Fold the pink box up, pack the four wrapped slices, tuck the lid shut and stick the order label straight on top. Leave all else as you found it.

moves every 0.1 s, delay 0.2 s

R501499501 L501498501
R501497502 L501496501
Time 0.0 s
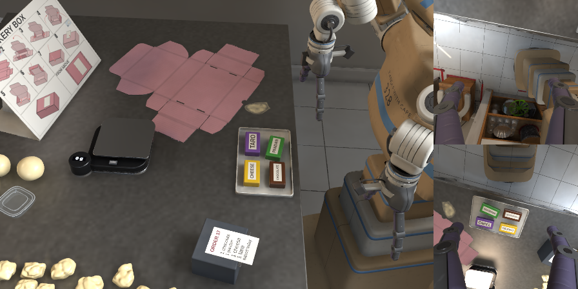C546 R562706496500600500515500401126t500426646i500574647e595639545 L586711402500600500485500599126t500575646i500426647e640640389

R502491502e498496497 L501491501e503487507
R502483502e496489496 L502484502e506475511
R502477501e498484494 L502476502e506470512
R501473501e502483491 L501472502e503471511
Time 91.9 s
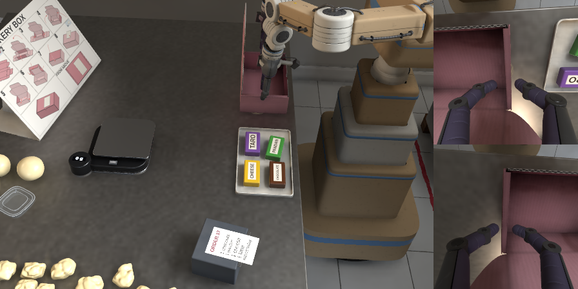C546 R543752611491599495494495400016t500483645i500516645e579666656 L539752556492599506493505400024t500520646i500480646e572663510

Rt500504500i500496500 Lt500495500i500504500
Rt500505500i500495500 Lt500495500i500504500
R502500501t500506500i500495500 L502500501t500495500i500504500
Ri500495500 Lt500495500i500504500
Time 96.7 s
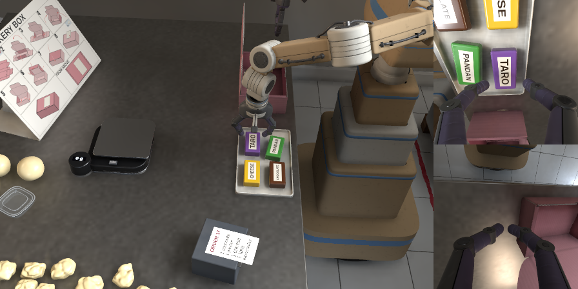C546 R557747629492597476495476403005t500489646i500511646e583665693 L530759516501598519400500507052t500535646i500466646e579664493

L503522500
L502518501
L502509501
hold
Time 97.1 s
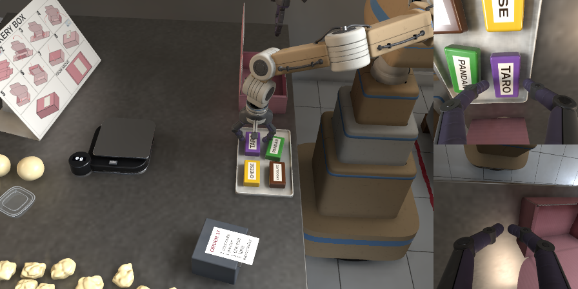C546 R557747629492597476495476403005t500489646i500511646e583665693 L531766515502598519400500507052t500535646i500466646e578669493

hold
Lt500495500i500505500
hold
hold
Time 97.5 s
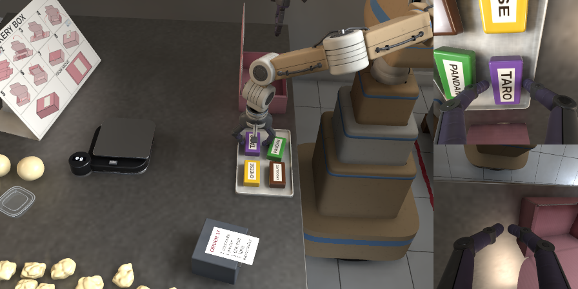C546 R557747629492597476495476403005t500489646i500511646e583665693 L531768515501598519400500507052t500535646i500466646e578670494

Lt500495500i500505500
Lt500495500i500501500
Lt500498499i500504499
Lt500496499i500509498
hold
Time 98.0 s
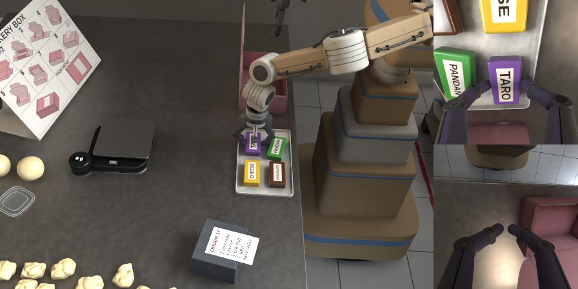C546 R557747629492597476495476403005t500489646i500511646e583665693 L531768515501598519400500507042t500529646i500470647e578670494

Lt500495499i500509498
Lt500494499
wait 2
L503476504
L505456509
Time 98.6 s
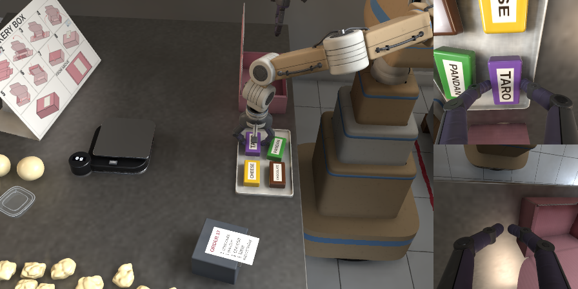C546 R557747629492597476495476403005t500489646i500511646e583665693 L531768515501598519400500507041t500529646i500472646e578670494

R502499501 L513457522
L521469536
L525478545500499499500
L523484548
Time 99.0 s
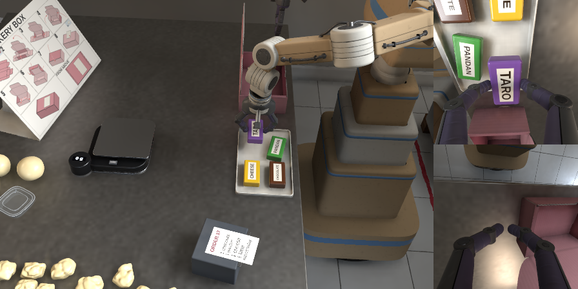C546 R557747629492597476495476403005t500489646i500511646e583665693 L533756520501598519400499507041t500529646i500472646e580662490

L518489551e490494519
Re500499499 L512493553
L507496554
L503497555
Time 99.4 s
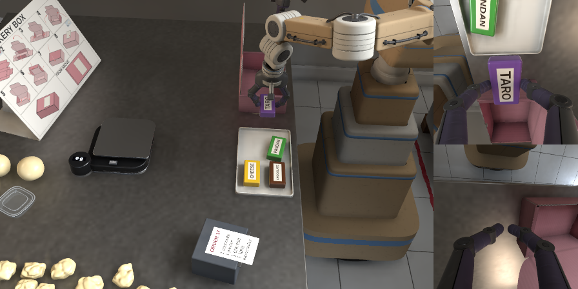C546 R557747629492597476495476403005t500489646i500511646e583666693 L542749540501598519400500506041t500529646i500472646e579658493

L502500554
L502501554
L502504554
L502506554
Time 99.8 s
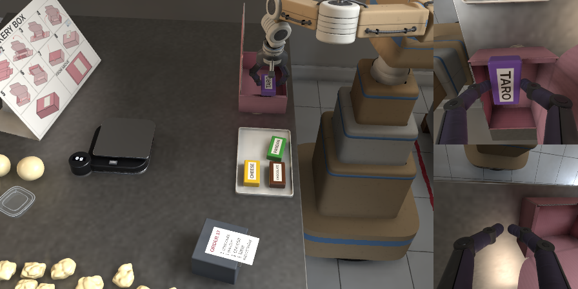C546 R557747629492597476495476403005t500489646i500511646e583665693 L544749563501598519400500506041t500529646i500472646e572659509

L502508554
L501508550
L501505530
hold
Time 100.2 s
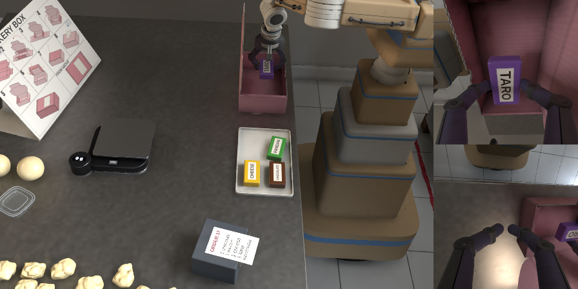C546 R557747629492597476495476403005t500489646i500511646e583665693 L544752587502598519400501506041t500529646i500472646e570663530

L501499499
hold
L501500499
L500510499
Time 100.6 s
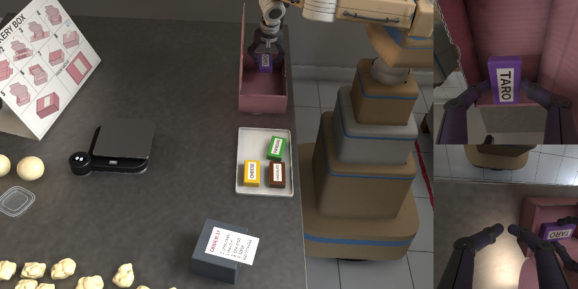C546 R557747629492597476495476403005t500489646i500511646e583665693 L544753595502598519400500506041t500529646i500472646e570665538

L498521499
L497526500
L498526500
L499521499
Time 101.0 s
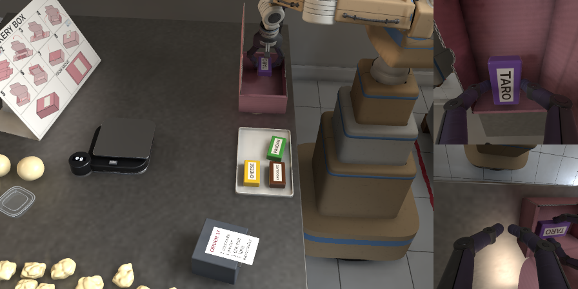C546 R557747630492597476495476403005t500489646i500511646e583665693 L544758595502598519400501506041t500529646i500472646e570668539

L500515499t500496499i500506499
L500508499t500499500i500502500
Lt500501500i500499500
Lt500503500i500497500
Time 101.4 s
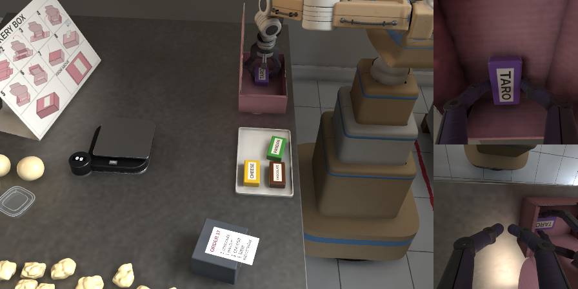C546 R557747629492597476495476403005t500489646i500511646e583665693 L542768595502598519400501506041t500529646i500472646e571675542

Lt500505500i500496500
hold
hold
Li500498500
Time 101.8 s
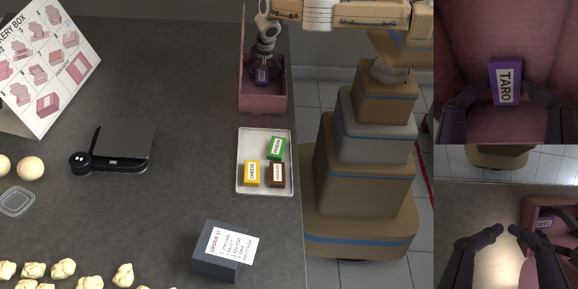C546 R557747630492597476495476403005t500489646i500511646e583665693 L542769595501598519400500506048t500533646i500468647e571675542

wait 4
L502498498
L502498497
hold
L501499499
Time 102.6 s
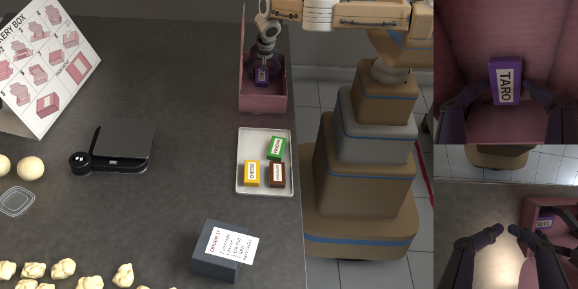C546 R557747630492597476495476403005t500489646i500511646e583665693 L542769595501598519400500506052t500535646i500466646e571675542

hold
L502495499
L504477499
L506458497
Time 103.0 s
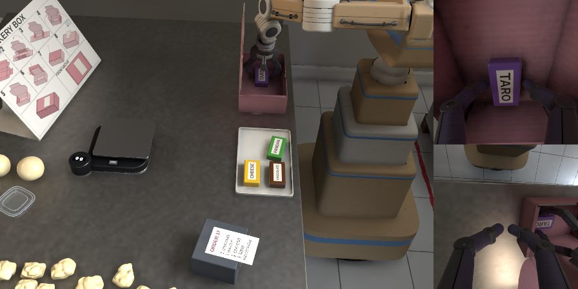C546 R557747629492597476495476403005t500489646i500511646e583665693 L542769595501598519400500506052t500535646i500466646e571675542

L506453487e496467481
L505460475500501500500
L503476462500503500500
L501490451500504499500
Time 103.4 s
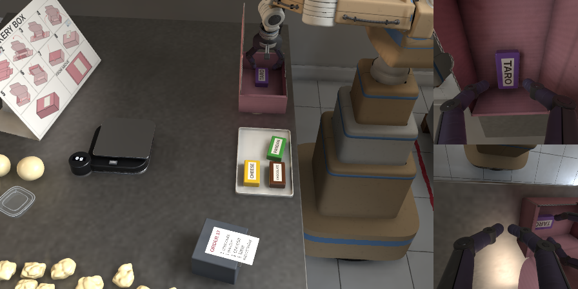C546 R557747630492597476495476403005t500489646i500511646e583665693 L544755593501598519400500506052t500535646i500466646e570665536

L500497447500503499500
L499498445500503499500
L500499446500504499500
L501499447499504500500
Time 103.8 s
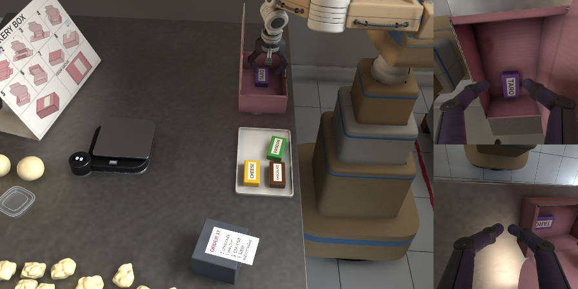C546 R557747629492597476495476403005t500489646i500511646e583665693 L544749574501598519400500510052t500535646i500466646e571660518

L502500447499504500500
L504501448500504500500e514495470
L507503447500505500500e516497470
L510505450500506500500
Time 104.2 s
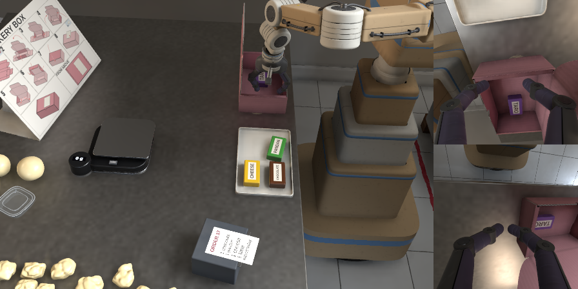C546 R557747629492597476495476403005t500489646i500511646e583665693 L543749548503598519401500516052t500535646i500466646e577658496

L512509450499506500500
L511510450499506500500
L508515451
L503517457
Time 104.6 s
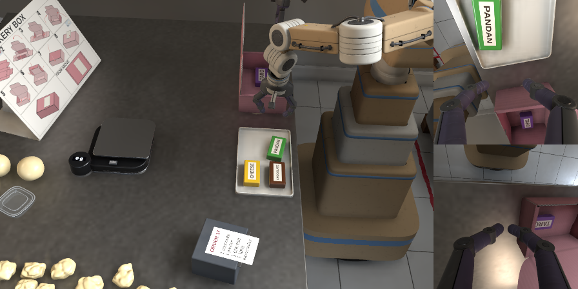C546 R557747629492597476495476403005t500489646i500511646e583665693 L546752528504598519403500524052t500535646i500466646e583659486

L501512474499501500500
L501503492
hold
hold
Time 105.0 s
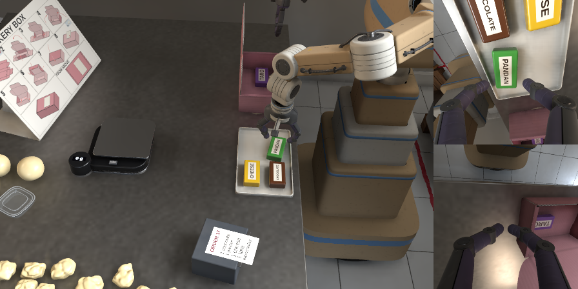C546 R557747629492597477495476403005t500489646i500511646e583665693 L548759510506598519404500527052t500535646i500466646e588662479

hold
hold
L501498502
L501498503
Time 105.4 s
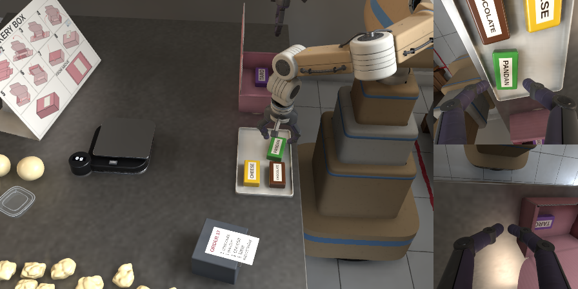C546 R557747629492597476495476403005t500489646i500511646e583665693 L548759510505598518404500528052t500535646i500466646e588662479

hold
hold
hold
L501509501
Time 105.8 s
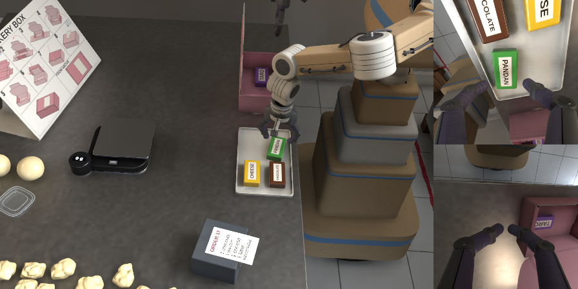C546 R557747629492597476495476403005t500489646i500511646e583665693 L548759511505598518404500528052t500535646i500466646e588662479

L502519500
L502521500
L501517500
L501510501
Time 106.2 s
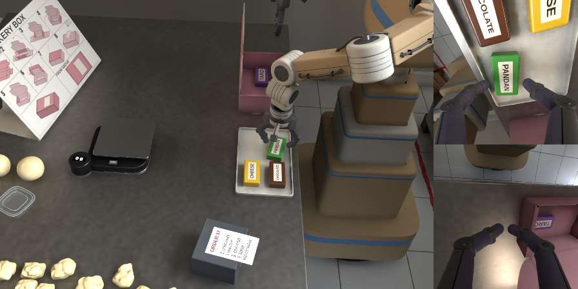C546 R557747629492597476495476403005t500489646i500511646e583665693 L548764510506598518404501528052t500535646i500466646e587664480

hold
hold
Lt500495500i500505500
hold
Lt500495500
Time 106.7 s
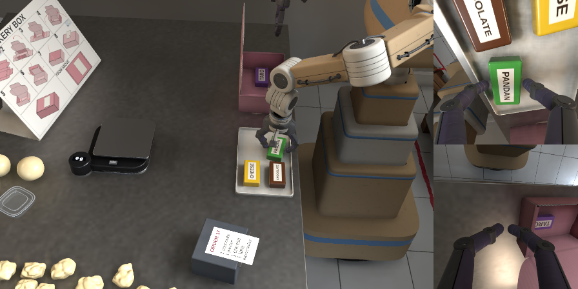C546 R557747629492597476495476403005t500489646i500511646e583665693 L548768511506598518404500528052t500535646i500466646e587668481

Lt500495500i500505500
Lt500499500i500501500
Lt500497499i500505499
Lt500495498i500509498
hold
Lt500494499i500509498
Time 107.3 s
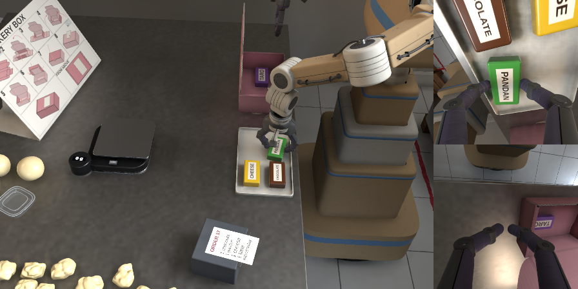C546 R557747629492597476495476403005t500489646i500511646e583665693 L548768510505598518404500528042t500529646i500471647e587668481

hold
hold
L501477503
L500459507500499500500
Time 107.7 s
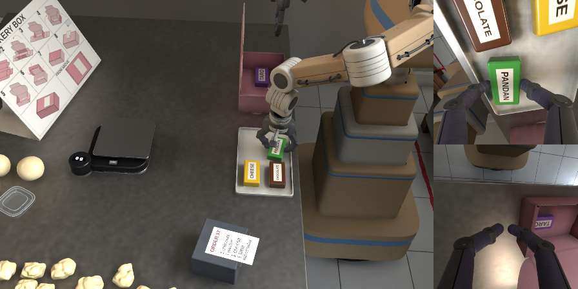C546 R557747629492597476495476403005t500489646i500511646e583665693 L548768510505598518404500528041t500529646i500471646e587668481

L498460520500495500500
L495469535500491500500
L493478544500490500500
L492484548500490499500
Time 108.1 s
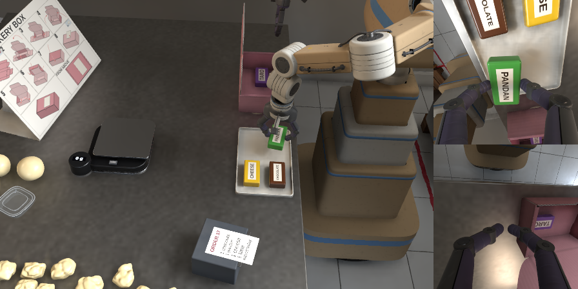C546 R557747629492597476495476403005t500489646i500511646e583665693 L547756514504598518403500525041t500529646i500471646e588662480

L494489549500491499500
L496491550501493500500
L499494549501495500500
L501496550e483500534
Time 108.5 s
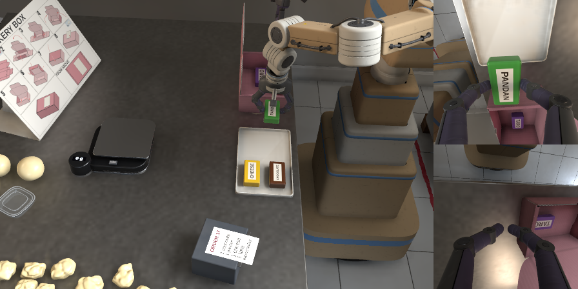C546 R557747629492597476495476403005t500489646i500511646e583665693 L544750534502598518401500510041t500529646i500471646e581659489

L501498550e484498538
L502498550e486501541
L502500551
L502502549500500501500
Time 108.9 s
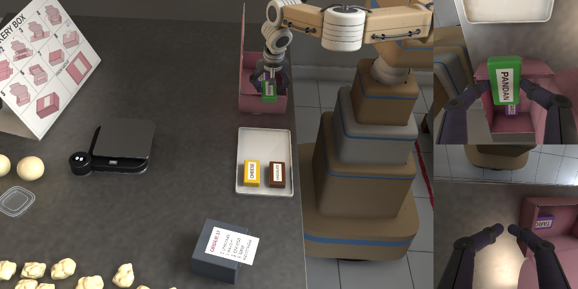C546 R557747629492597476495476403005t500489646i500511646e583665693 L544748558502598519400501506041t500529646i500471646e573659507

L501504549
L502506548
L502508549
L502508545
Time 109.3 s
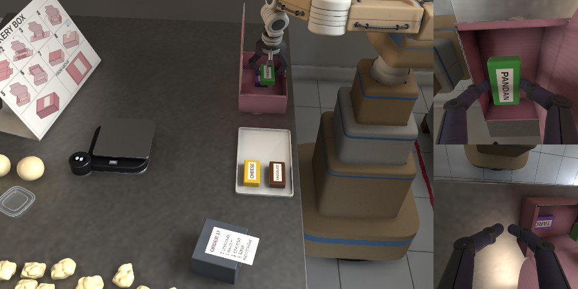C546 R557747629492597476495476403005t500489646i500511646e583665693 L544750577501598519400500506041t500529646i500471646e570661521

L502504528
hold
hold
hold
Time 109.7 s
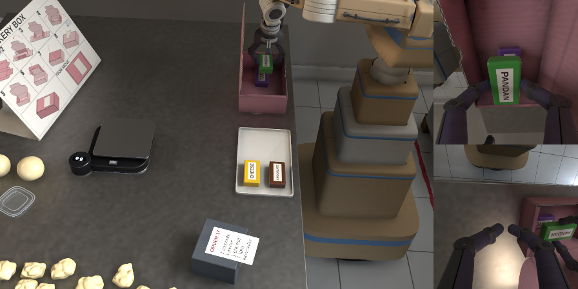C546 R557747630492597476495476403005t500489646i500511646e583665693 L545753595502598519400500506041t500529646i500471646e570665538

L501499499
hold
L499505499
L496518500
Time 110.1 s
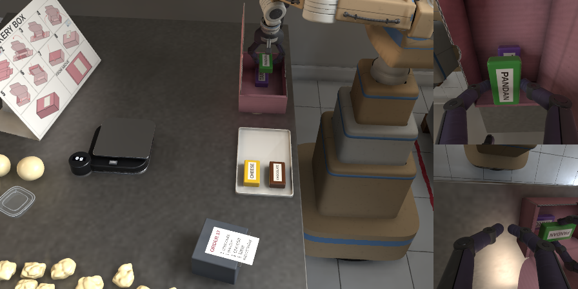C546 R557747629492597476495476403005t500489646i500511646e583665693 L544753595501598519400500506041t500529646i500471646e570665538

L495523500
L497520500
L500512499t500497499i500504499
L502504499t500501500i500501500
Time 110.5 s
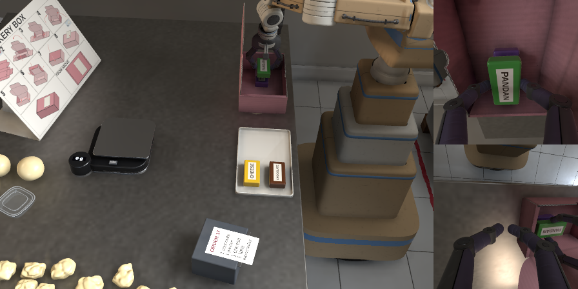C546 R557747630492597476495476403005t500489646i500511646e583665693 L543760595501598519400500506041t500529646i500471646e571669540

Lt500502500i500498500
L501499499t500504500i500496500
Lt500504500i500495500
hold
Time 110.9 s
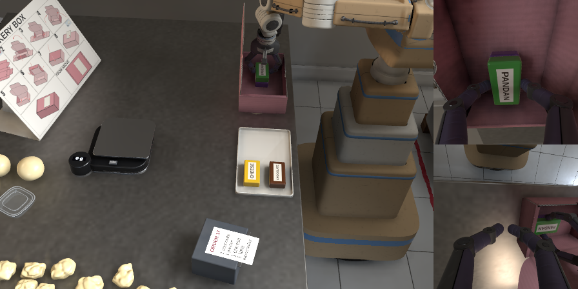C546 R557747629492597476495476403005t500489646i500511646e583665693 L542763595501598519400500506043t500530646i500471647e571672541

Li500498500
hold
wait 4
L502499498
L502499497
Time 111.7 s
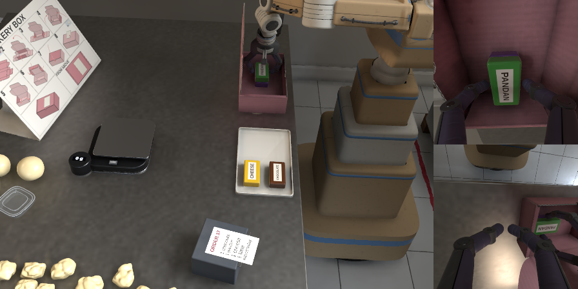C546 R557747629492597476495476403005t500489646i500511646e583665693 L542763595501598519400500506051t500534646i500466646e571672541

hold
hold
hold
L505477498
L507458493
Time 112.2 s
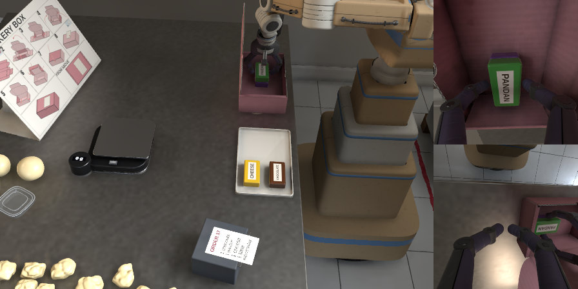C546 R557747629492597476495476403005t500489646i500511646e583665693 L542764595501598519400500506051t500534646i500466646e571672540

L506462477498500500500
L504477461496500500500
L502489452496500499500e500486467
L500495449496501499500
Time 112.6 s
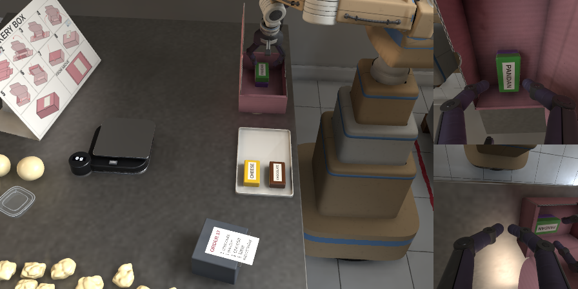C546 R557747630492597476495476403005t500489646i500511646e583665693 L544752591500598518400499506051t500534646i500466646e570664534

L500498449496501500500
L501499449496500500500
L500498449495500500500
L499498448495500500500
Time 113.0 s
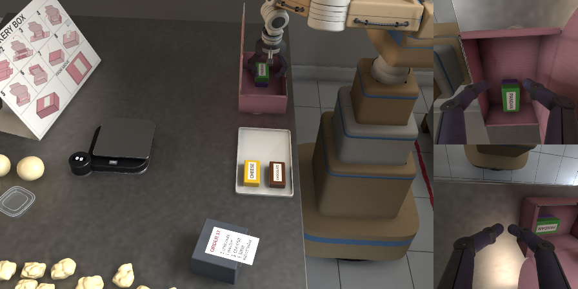C546 R557747629492597476495476403005t500489646i500511646e583665693 L544749569501599512400500506051t500534646i500466646e571659518

L497499450495500500500
L494500450495500500500
L491502451496501500500
L489503452496501500500
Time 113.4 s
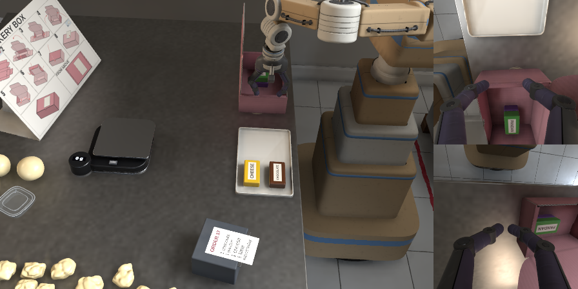C546 R557747629492597476495476403005t500489646i500511646e583665693 L542749547500600506400500506051t500534646i500466646e574657505

L488503451495500501500e504499492
L488503452495500501500
L488502452495500501500
L488503451495500500500
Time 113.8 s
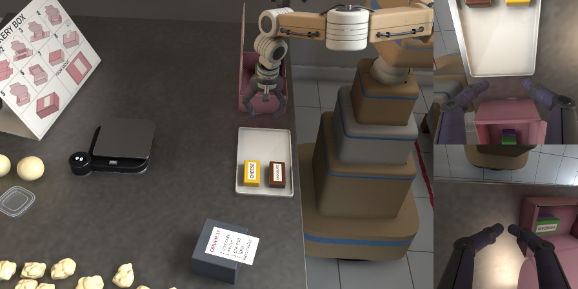C546 R557747629492597476495476403005t500489646i500511646e583665693 L537751525500600500400500507051t500534646i500466646e577657497

L489504453496500500500
L490506453496500501500
L493512453e499520496
L497516458e499525497
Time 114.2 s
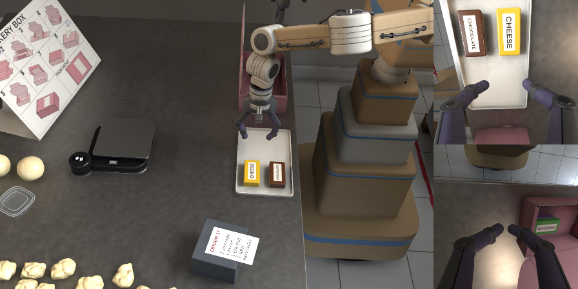C546 R557747629492597476495476403005t500489646i500511646e583665693 L531753504501600494400501507051t500534646i500466646e578659494

L500511474
L500503492499501501500
hold
L502498502
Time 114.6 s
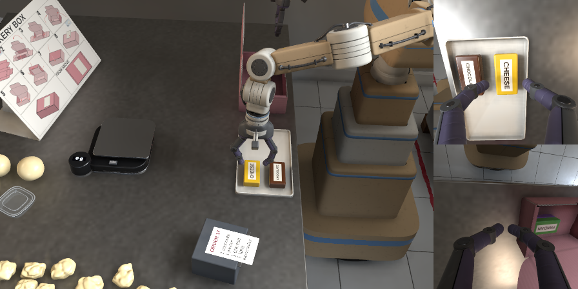C546 R557747629492597477495476403005t500489646i500511646e583665693 L528759487500600492400501507051t500534646i500466646e579666492

L502499501
L502509500500499500500
L502518499
L502521500
